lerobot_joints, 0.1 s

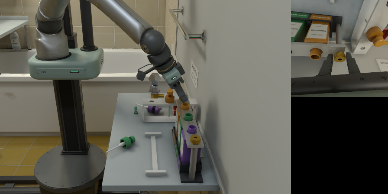R joints -30 54 27 78 5 35 -62, 450 558 152, -10 48 -87, -98 -20 0, 31. Torso joints 520. Camera 1324 417 572, -90 1 -44, 1 100 0
{"j1.pos": -30.1, "j2.pos": 53.8, "j3.pos": 27.0, "j4.pos": 77.5, "j5.pos": 5.3, "j6.pos": 35.4, "j7.pos": -61.6, "grip.pos": 29, "t1.pos": 520.4}

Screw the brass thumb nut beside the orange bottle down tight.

{"j1.pos": -30.1, "j2.pos": 53.8, "j3.pos": 27.0, "j4.pos": 77.4, "j5.pos": 5.3, "j6.pos": 35.5, "j7.pos": -61.6, "grip.pos": 37, "t1.pos": 520.4}
